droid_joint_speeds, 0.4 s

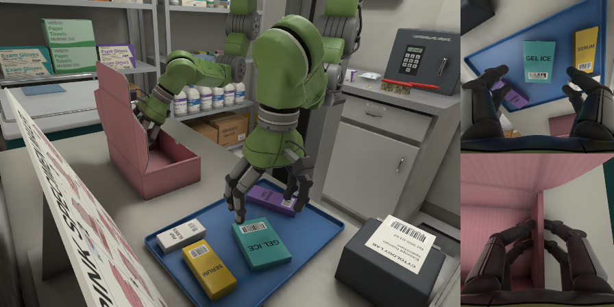R joints -23 -11 31 85 130 90 -98, 562 -95 926, 58 -17 -80, 0 -98 21, 4, tips 19 -8 145, 18 12 146, -18 7 145, -18 -13 143. L joints 24 11 34 70 115 154 -108, 512 386 978, 0 0 -100, 94 -34 0, 94, tips 18 55 146, 18 -55 147, -18 -55 147, -18 55 147. Torso joints 807. Base. Camera 823 639 1279, -59 -67 -46, -77 64 5

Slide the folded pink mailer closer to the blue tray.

[0.00, 0.00, 0.00, 0.00, 0.00, 0.00, 0.00, 0.95, 0.001, -0.035, 0.016, 0.000, 0.055, 0.025, 0.000, 0.046, 0.023, 0.000, -0.035, 0.013, -0.01, 0.16, -0.50, 0.09, 0.45, -0.58, 0.47, 0.25, 0.000, 0.000, 0.000, 0.000, 0.000, 0.000, 0.000, 0.000, 0.000, 0.000, 0.000, 0.000, 0.000, 0.000, 0.000, 0.000]
